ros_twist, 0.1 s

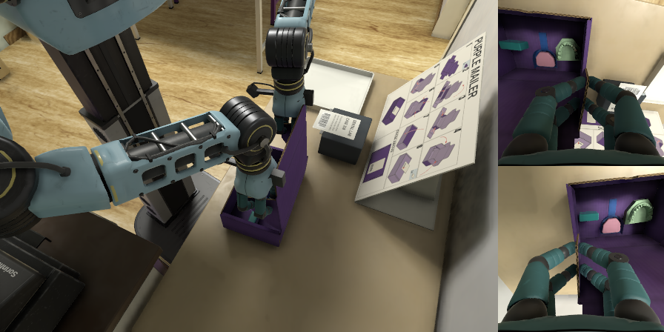R 451 -69 970, 10 2 -99, -18 98 0, 0, tips 19 -11 130, 19 2 128, -19 4 129, -19 -10 128. L 399 123 970, 10 4 -99, -33 94 0, 0, tips 19 14 130, 19 0 128, -19 -7 130, -19 7 130. Base. Camera 626 -309 1535, -36 43 -83, 80 59 -5

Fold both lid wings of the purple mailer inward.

right_twist: {linear: {x: -0.082, y: -0.023, z: -0.069}, angular: {x: 0.27, y: -0.97, z: 0.00}}
right_gripper: {position: 0.000}
right_thumb: {thumb_x: 0.000, thumb_y: 0.000, thumb_z: 0.000}
right_index: {index_x: 0.000, index_y: 0.000, index_z: 0.000}
right_middle: {middle_x: 0.000, middle_y: 0.000, middle_z: 0.000}
right_ring: {ring_x: 0.000, ring_y: 0.000, ring_z: 0.000}
left_twist: {linear: {x: -0.080, y: -0.020, z: -0.069}, angular: {x: 0.22, y: -0.98, z: 0.01}}
left_gripper: {position: 0.000}
left_thumb: {thumb_x: 0.000, thumb_y: 0.000, thumb_z: 0.000}
left_index: {index_x: 0.000, index_y: 0.000, index_z: 0.000}
left_middle: {middle_x: 0.000, middle_y: 0.000, middle_z: 0.000}
left_ring: {ring_x: 0.000, ring_y: 0.000, ring_z: 0.000}
cmd_vel: {linear: {x: 0.000, y: 0.000}, angular: {z: 0.00}}
